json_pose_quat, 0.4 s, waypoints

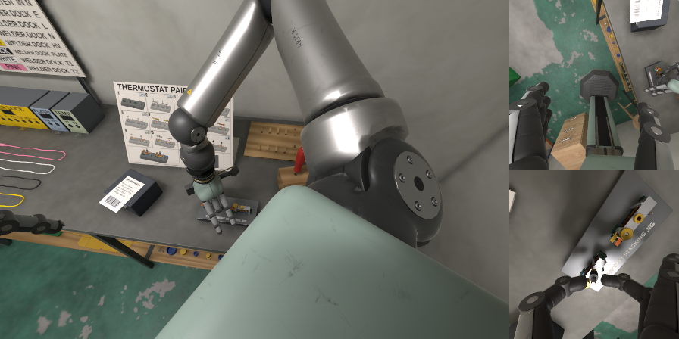R 400 -228 58, 2 0 -100, -94 35 -1, 17, tips 0 -18 128, 23 100 131, 0 17 130, -23 100 132. L 398 103 361, 0 0 -100, 0 -100 0, 126, tips 0 76 145, 23 -74 147, 0 -74 147, -23 -74 147. Base. Head -52 52. Camera 101 -59 637, 38 -48 -79, -79 -62 0
{"right": {"position": [0.400, -0.228, 0.058], "rotation": [0.007, -0.570, 0.822, -0.004], "gripper": 0.017, "thumb": [0.000, -0.018, 0.128], "index": [0.023, 0.100, 0.131], "middle": [0.000, 0.017, 0.130], "ring": [-0.023, 0.100, 0.132]}, "left": {"position": [0.398, 0.103, 0.361], "rotation": [0.000, -1.000, 0.000, 0.001], "gripper": 0.126, "thumb": [0.000, 0.076, 0.145], "index": [0.023, -0.074, 0.147], "middle": [0.000, -0.074, 0.147], "ring": [-0.023, -0.074, 0.147]}, "base": [0.000, 0.000, 0.000], "head": [-0.907, 0.909]}

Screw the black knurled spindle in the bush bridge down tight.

{"right": {"position": [0.400, -0.229, 0.058], "rotation": [0.002, -0.704, 0.710, -0.005], "thumb": [0.000, -0.019, 0.128], "index": [0.023, 0.103, 0.128], "middle": [0.000, 0.017, 0.131], "ring": [-0.023, 0.103, 0.129]}, "left": {"position": [0.398, 0.102, 0.361]}}
